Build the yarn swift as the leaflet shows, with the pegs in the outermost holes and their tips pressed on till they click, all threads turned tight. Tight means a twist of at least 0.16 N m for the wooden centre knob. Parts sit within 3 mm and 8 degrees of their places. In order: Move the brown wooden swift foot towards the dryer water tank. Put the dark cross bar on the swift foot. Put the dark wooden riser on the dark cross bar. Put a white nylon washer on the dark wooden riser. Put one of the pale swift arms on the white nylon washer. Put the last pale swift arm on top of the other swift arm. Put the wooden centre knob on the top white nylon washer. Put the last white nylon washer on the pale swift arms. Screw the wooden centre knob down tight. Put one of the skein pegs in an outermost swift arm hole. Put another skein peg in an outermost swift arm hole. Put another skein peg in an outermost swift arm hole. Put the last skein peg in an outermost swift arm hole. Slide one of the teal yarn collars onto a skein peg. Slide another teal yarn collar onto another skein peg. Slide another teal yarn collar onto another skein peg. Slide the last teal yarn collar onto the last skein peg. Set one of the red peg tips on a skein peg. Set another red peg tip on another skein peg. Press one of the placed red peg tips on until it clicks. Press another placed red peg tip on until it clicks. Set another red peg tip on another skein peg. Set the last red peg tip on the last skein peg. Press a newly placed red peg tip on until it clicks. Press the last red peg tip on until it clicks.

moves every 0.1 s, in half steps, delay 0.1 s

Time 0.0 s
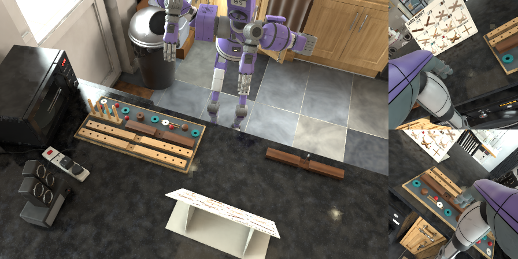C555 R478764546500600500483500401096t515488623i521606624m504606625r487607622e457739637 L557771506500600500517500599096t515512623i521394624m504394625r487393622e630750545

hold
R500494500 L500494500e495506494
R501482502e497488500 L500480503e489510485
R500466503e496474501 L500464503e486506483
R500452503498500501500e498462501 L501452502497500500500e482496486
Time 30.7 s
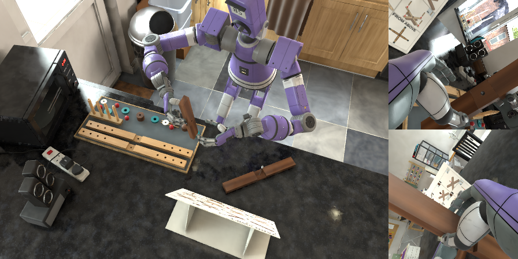C555 R494771456588500452453526415038t515521624i524575625m506575625r490543555e449778572 L513789450413506549546477586064t515493624i521414626m504414625r487413622e632808473

L479504512502500503500
L465506520504500505500
L456506524504500505500
L457506526502500503500
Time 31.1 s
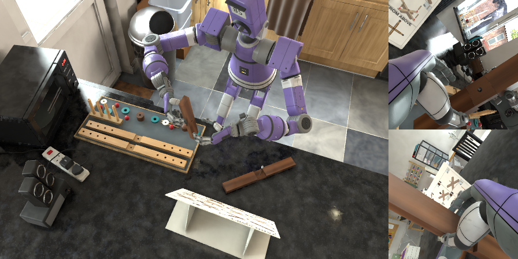C555 R494771456588500452453526415038t515521624i524575625m506575625r490543555e449778572 L507790453413503549547476585064t515493624i521414626m504414625r487413622e628811474

L465502520502500503500
L478502514
L486502508
hold
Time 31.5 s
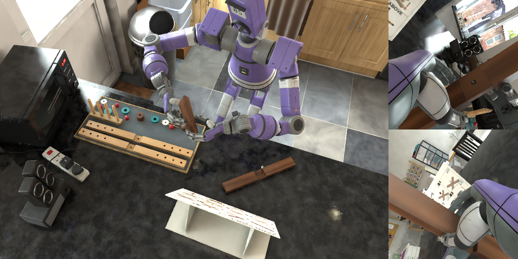C555 R494771456588500452453526415038t515521624i524575625m506575625r490543555e449778572 L501790457413501549548476585064t515493624i521414626m504414625r487413622e620815475

hold
hold
Lt500494500i500504500m500505500r500505500
hold
Lt500494500i500505500m500505500r500505500
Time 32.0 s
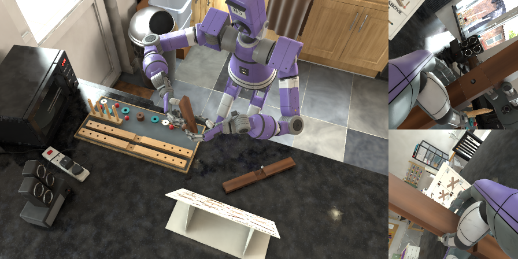C555 R494771456588500452453526415038t515521624i524575625m506575625r490543555e449778572 L500791457413501549547476585059t515490624i521416626m504416625r487416622e619815475

Lt500495500i500505500m500505500r500505500
Lt500496500i500505500m500505500r500505500
Lt500496500i500505500m500505500r500505500
Lt500496500i500505500m500505500r500505500
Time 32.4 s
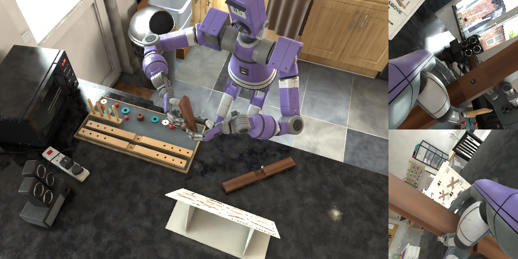C555 R494771456588500452453526415038t515521624i524575625m506575625r490543555e449778572 L500791457413501549547476585047t515484624i521422626m504422625r487422622e620815475

Lt500496500i500505500m500505500r500506500
Lt500501500i500506500m500502500r500506500
Lt500494499i500504499r500502500
Lt502477495i500511497m500505498r500503499
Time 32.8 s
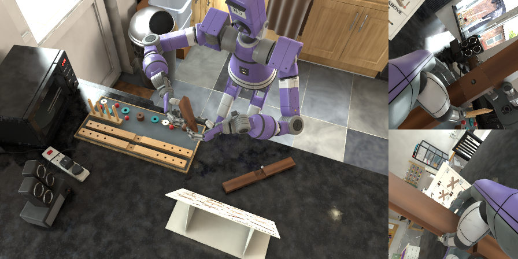C555 R494771456588500452453526415038t516521624i524575625m506575625r490543555e449778572 L500791457413501549547476585043t515484624i521427626m504426625r487427622e620815475

Lt503462489i500518495m500510497r501505499
Lt504459486i500521494m501511497r501506498
Lt504459486i499523494m501512497
Lm501513496
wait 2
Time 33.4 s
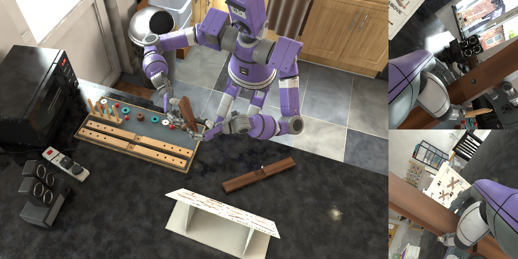C555 R494771456588500452453526415039t516521624i524575625m506575625r490543555e449778572 L500791457413501549548476585039t515481624i521427625m504427625r488427622e620815475

Rt502521495i498488498m500490498
Rt500499500i500499500m500499500
Ri500501500m500501500
Rt500499500i500502500m500501500
Rt500499500i500502500m500502500
Rt501498500i500502500m500502500
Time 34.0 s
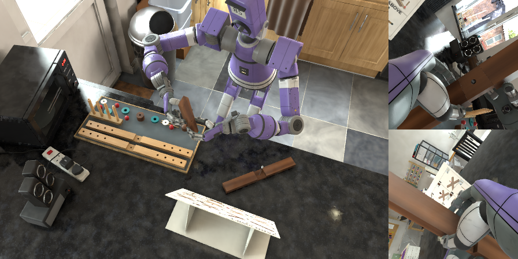C555 R494771456588500452453526415044t515519624i524577626m506577625r490543555e449778572 L500791457413501549547476585039t515481624i520427625m504427625r488427621e620815475

Rt500491500i500508500m500509500r500498504
Rt500488500i500512500m500513500r500497506
Ri500509500m500509500r500498507
Rt500495500i500502500m500503500r500499506
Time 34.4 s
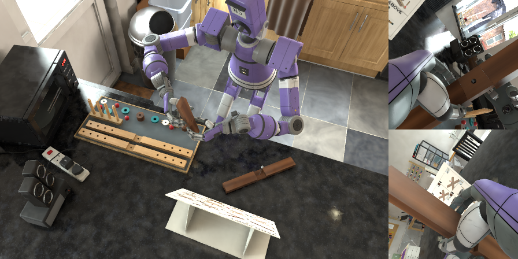C555 R494771456588500452453526415063t516510625i524587626m506588626r490541560e449778572 L500791457413501549547476585039t516481624i520427625m504427625r488428621e620815475

Rm500497500r500500505
Lt502459485i500523493m500512497r500505499
hold
hold
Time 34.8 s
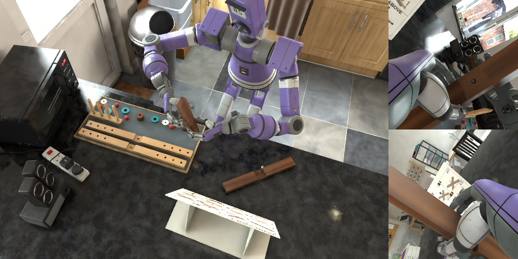C555 R494771456588500452453526415065t516507625i524587626m506587626r490541566e449778572 L500791457413501549547476585039t516481624i520427625m504427625r487428621e620815475

R494500505 L509500496495502496500
R483500510 L521500488490506493500
R465502520500500503500 L537502476485510489500
R454504526502498506500 L551504465478512486500
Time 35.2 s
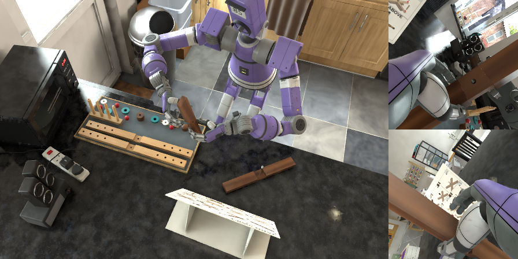C555 R491771457588501452453526416065t516507625i524587626m506586626r490541566e449779573 L503791456414507551549479584039t516481624i521427625m504427625r487427621e622813474

R456508524504496512500 L560504459473516483500
R467512519505496521500 L561504461473518483500
R481516511509494530500 L562502460472518481500
R492518506510492535500 L561504461472516481500
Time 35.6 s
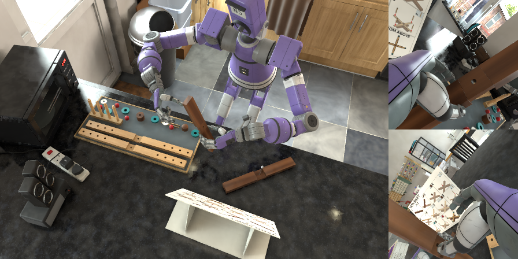C555 R482774462588513454452523415065t516507625i524587626m506586626r490541566e449779578 L517793447423528558557488582039t515481624i521427625m504427625r487427621e632802469

R495520504511492536500 L562502460472516481500
R495522504510492535500t499501500 L561504461473518483500
R496520505510492535500e496476488 L559504462473518483500
R496522505511492536500 L561506461472518481500
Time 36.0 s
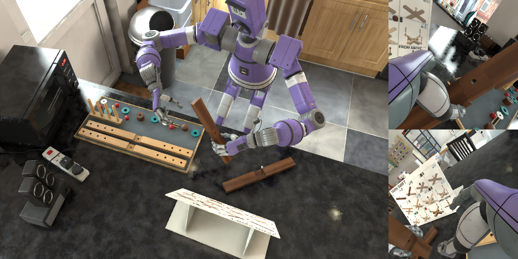C555 R481780463583540462452517414065t515507625i524587626m506586626r490541566e448776577 L531795439436551558566496575039t515481624i521427625m504427625r487427621e637796467

R496520505511492536500 L561504461472516481500
R498522504511492536500 L561504461472516481500
R498520504510492535500 L557506463473518483500e510470493
R498522504511492536500 L560506464472518481500
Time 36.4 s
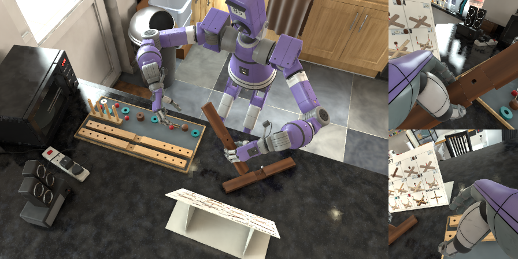C555 R480786465571564471454511412064t515507625i524587626m506586626r490541566e448772574 L545797430452571552575502566039t515481624i521427625m504427625r487427621e640790466

R498522504511492536500 L560506464473516480500
R500522503510492535500 L560506464474516482500t501459484m501512496
R500522503509492536500 L559506465473518483500
R498524504511492536500 L560506464472518481500
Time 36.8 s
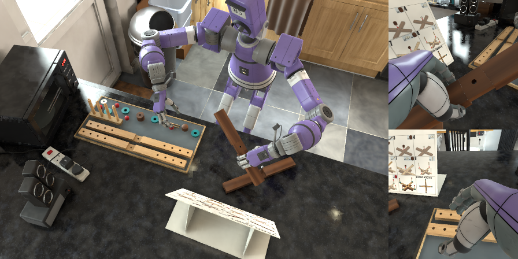C555 R479791466553583480457506410064t515507625i524587626m506586626r490541566e448769570 L559800422470586541583503555039t515481624i521427625m504427625r487427621e642785465

R499524506511492536500 L560506464472516481500
R501524504511490536500 L560508464472516481500
R500524503510492535500 L559508465473516483500
R500524503510492535500 L555512467476516483500
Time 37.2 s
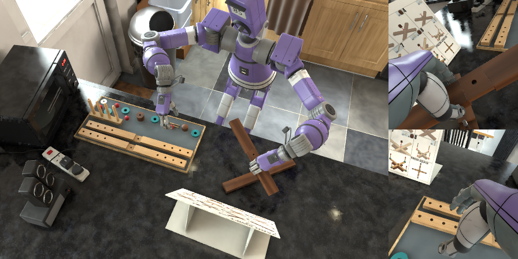C555 R478797467529595490462502408064t515507625i524587626m506586626r490541566e449767565 L573802413487596523590502543038t514481624i521427625m504427625r487427621e644781465

R501524504510492535500 L544522476479514485500
R501522504509494530500e505488479 L532528482485508489500
R500516503508494524500 L517528490491504494500
R501510502505496516500 L506522498
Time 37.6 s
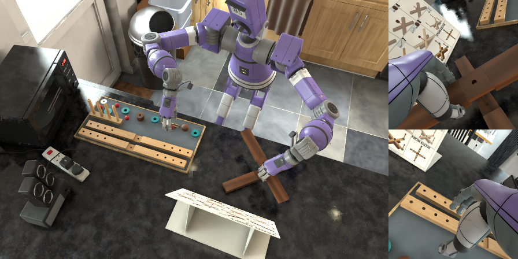C555 R477802468505600498466500406064t515507625i524587626m506586626r490541566e450766560 L582807407498599510593498536038t514481624i521427625m504427625r487427621e647780466

hold
R500502500 L500502500
hold
Lt503460485r501505499
hold
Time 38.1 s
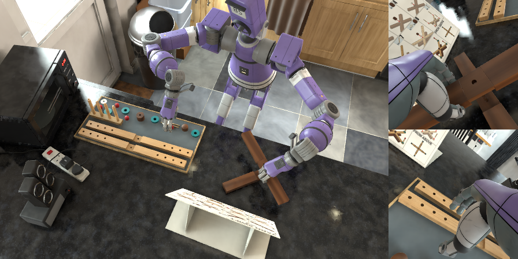C555 R476803468500600499467499405064t515507625i524587626m506586626r490541566e450765559 L583810407498600509594498535038t514481624i521427625m504427625r487427621e647781467

L498500501496496501500
L498504504493494500500
L498502504493496500500
hold
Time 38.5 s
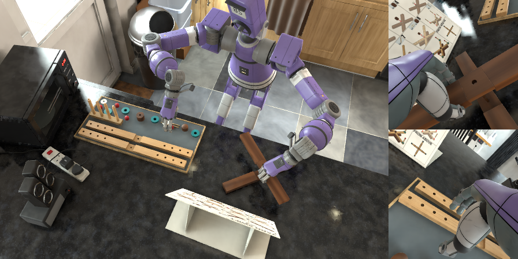C555 R476803468500600499468500405064t515507625i524587626m506586626r490541566e450765559 L582810408498600506593500538039t515481624i521427625m504427625r488427621e649781468

L500498500
hold
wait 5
L501498502503500500500
L501500502
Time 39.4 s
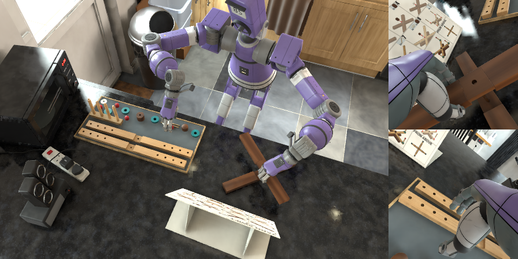C555 R476803468500600499468500405064t515507625i524587626m506586626r490541566e450765559 L582810408498600504592500538039t515481624i521427625m504427625r488427621e650781468

L500502500
L500504500t504459484r500504500
L500506500
L500508500
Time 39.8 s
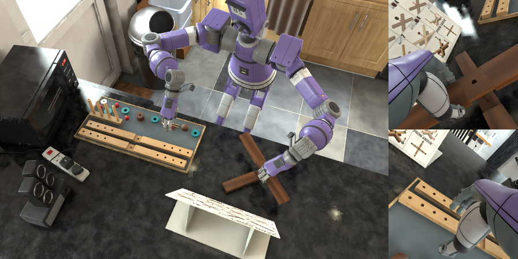C555 R476803468500600499468500405064t515507625i524587626m506586626r490541566e450765559 L582811408498600505592500538039t515481624i521427625m504427625r488427621e650782468

L500508500
L500508500r500506499
L498506501
hold
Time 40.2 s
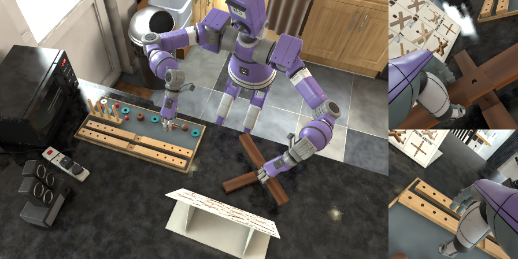C555 R476803468500600499468500405064t515507625i524587626m506586626r490541566e450765559 L582813408498600505593500538038t515480624i521427625m504427625r488427622e650782468

hold
L500498500
hold
L500514500
L500542500500502500500
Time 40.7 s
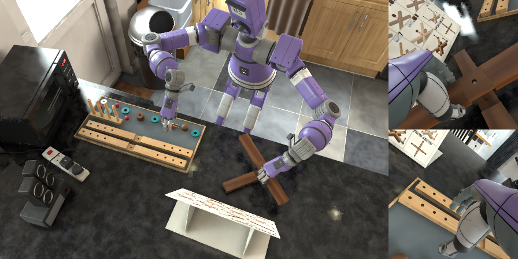C555 R476803468500600499468500405064t515507625i524587626m506586626r490541566e450765559 L582813408498600506593500538038t515480624i521427625m504427625r487427622e650783468

L500556500
L498550501e505512506
L500530503e505502504
L501510502
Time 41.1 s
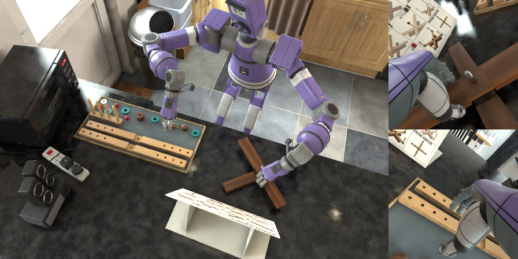C555 R476803468500600499468500405064t515507625i524587626m506586626r490541566e450766559 L582824408498600506593500537038t515481624i521427625m504427625r487427622e650786470

hold
L498500501500500500500
hold
hold
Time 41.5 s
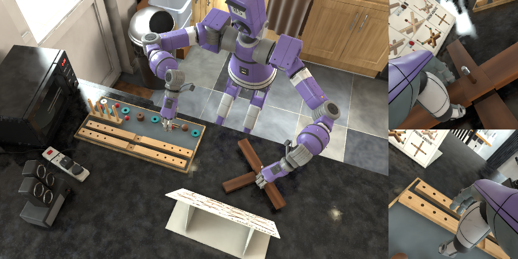C555 R476803468500600499468500405064t515507625i524587626m506586626r490541566e450766559 L582825408498600505593500537038t515481624i521427625m504427625r487427622e651786470

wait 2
L500500500
L500502500
L500506500
L500508500
L500510500
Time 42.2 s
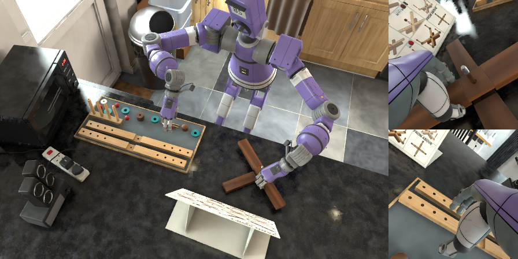C555 R476803468500600499468500405064t515507625i524587626m506586626r490541566e450766559 L582826408498600505593500537038t515481624i521427625m504427625r487427622e650786470

L500510500
L500510500
L500510500
L500508500
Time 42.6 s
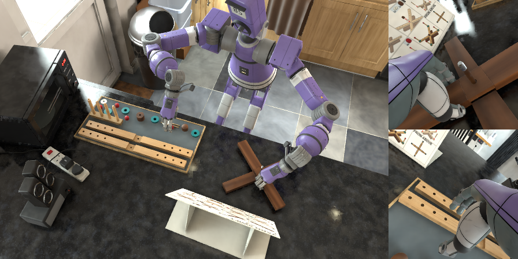C555 R476803468500600499468500405064t515507625i524587626m506586626r490541566e450766559 L582828408498600505593500537038t515481624i521427625m504427625r487427622e650787470

L500508500
L500512500
L501512502
L500500500
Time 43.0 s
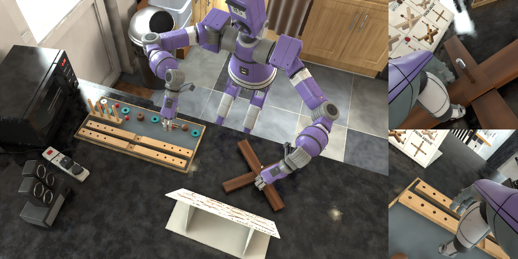C555 R476803468500600499468499405064t515507625i524587626m506586626r490541566e450765559 L582830408498600505593500537038t515481624i521427625m504427625r487427622e650787470

hold
hold
hold
hold
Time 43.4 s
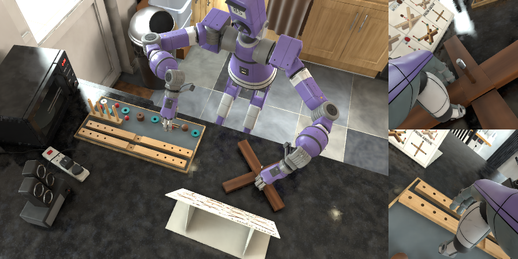C555 R476803468500600499468500405064t515507625i524587626m506586626r490541566e450766559 L582829408498600505593500537038t515480624i521427625m504427625r487427622e650787470

hold
L500500503
L498502501
L498502501497500500500
L498502501
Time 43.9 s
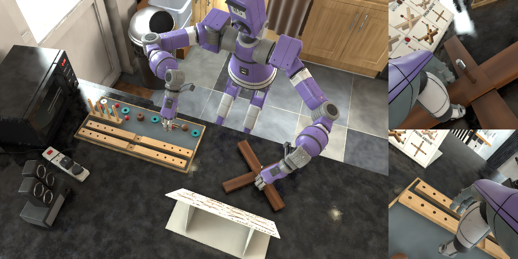C555 R476803468500600499468500405064t515507625i524587626m506586626r490541566e450766559 L582829408498600505593500537038t515480624i521427625m504427625r487427622e650787470

hold
hold
L500502500
L501502502
L501504502
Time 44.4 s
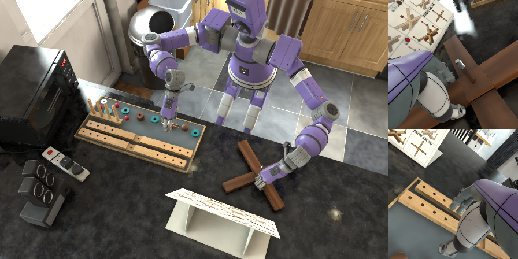C555 R476803468500600499468499405064t515507625i524587626m506586626r490541566e450766559 L582829408498600504593500537038t515480624i521427625m504427625r487427622e651787471

L501508502
L500512500
L498516501
L500500500
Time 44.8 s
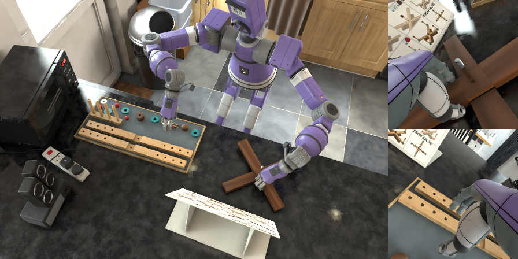C555 R476803468500600499468499405064t515507625i524587626m506586626r490541566e450765559 L582830408498600504593500537038t515480624i521427625m504427625r487427622e651787471

hold
hold
hold
Lt502460484
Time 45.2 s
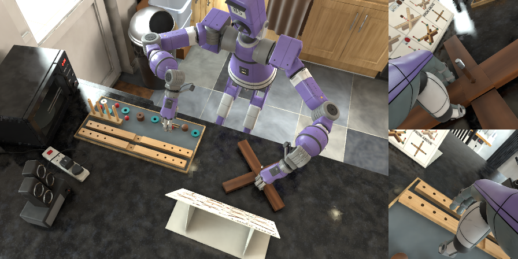C555 R476803468500600499468500405064t515507625i524587626m506586626r490541566e450766559 L582829408498600504593500537038t515480624i521427625m504427625r487427622e651787471

hold
L501502502
hold
L500504500
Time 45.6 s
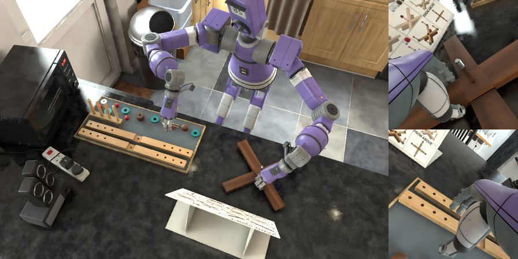C555 R476803468500600499468499405064t515507625i524587626m506586626r490541566e450765559 L582829408498600504593500537038t515480624i521427625m504427625r487427622e651787471

hold
L499502498
hold
L501504502
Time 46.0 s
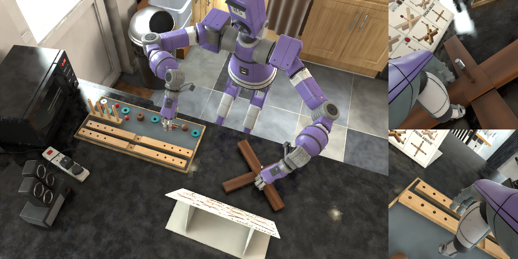C555 R476803468500600499468499405064t515507625i524587626m506586626r490541566e450765559 L582829408498600504593500537038t515480624i521427625m504427625r487427622e651787471

L503502500
L504504502
L503506500
L503510500502502499500
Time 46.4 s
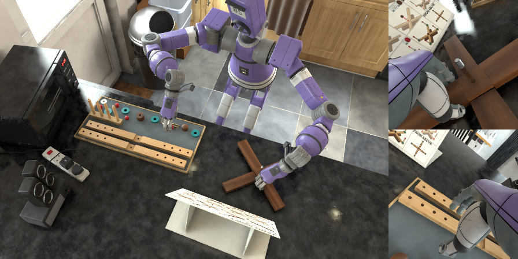C555 R476803468500600499467500405064t515507625i524587626m506586626r490541566e450766559 L582829408498600504593500537038t515480624i521427625m504426625r487427622e651787471

L500514500
L500518500
L503500500500500500500
hold
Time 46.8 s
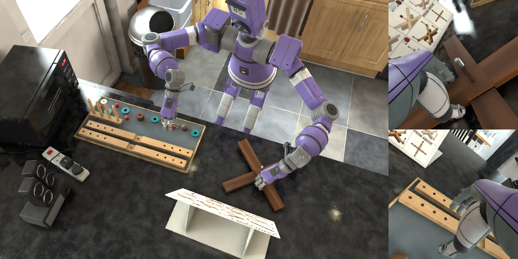C555 R476803469500600499468499405064t515507625i524587626m506586626r490541566e450765559 L582830408498600504593500537038t515480624i521427625m504427625r487427622e650788471

hold
hold
hold
hold
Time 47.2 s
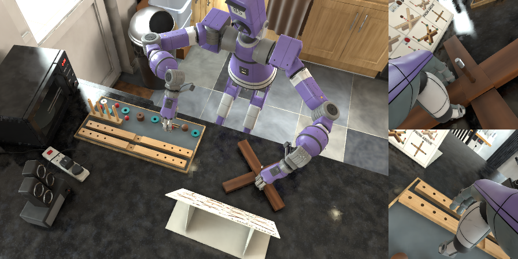C555 R476803468500600499468499405064t515507625i524587626m506586626r490541566e450766559 L582829408498600504593500537038t515480624i521427625m504427625r487427622e651787471

hold
L500502500502500499500
hold
L499504498
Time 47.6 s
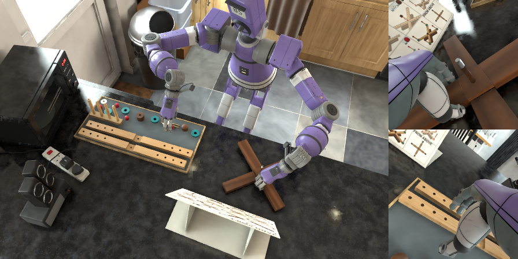C555 R476803468500600499468499405064t515507625i524587626m506586626r490541566e450765559 L582829408498600505593500537038t515480624i521427625m504427625r487427622e650787471

hold
hold
L503502500
hold
L503504500
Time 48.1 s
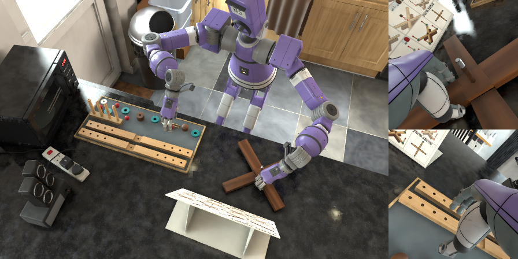C555 R476803468500600499468499405064t515507625i524587626m506586626r490541566e450766559 L582829408498600505593500537038t515480624i521427625m504427625r487427622e650787470

L503508500
L503512500
L500516500
L502500499500500500500
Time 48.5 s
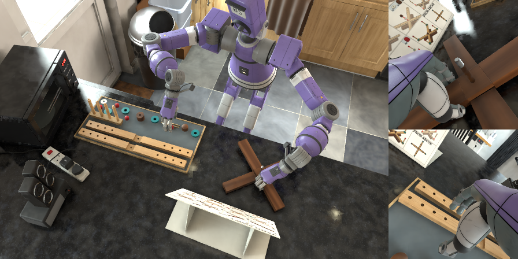C555 R476803468500600499467499405064t515507625i524587626m506586626r490541566e450765559 L583830408498600505593500537038t515480624i521427625m504427625r487427622e650788471

L503500500
hold
hold
hold
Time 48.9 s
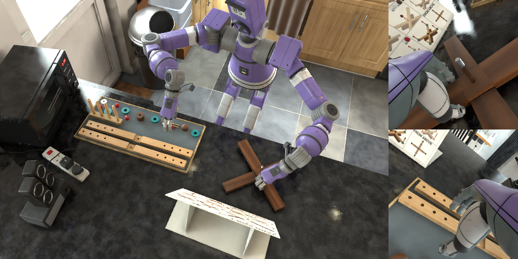C555 R476803468500600499468500405064t515507625i524587626m506586626r490541566e450766559 L583829408498600505593500537038t515480624i521427625m504427625r487427622e651787471

hold
hold
L502504499502500499500
L500504500
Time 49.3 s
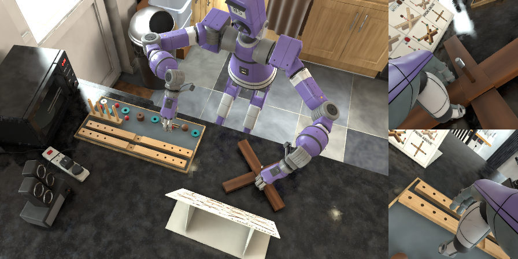C555 R476803468500600499468499405064t515507625i524587626m506586626r490541566e450765559 L583829408498600505593500537038t515480624i521427625m504427625r487427622e651787471

L499504498
L499504498499500498500
hold
L503502500t501460485r501507499
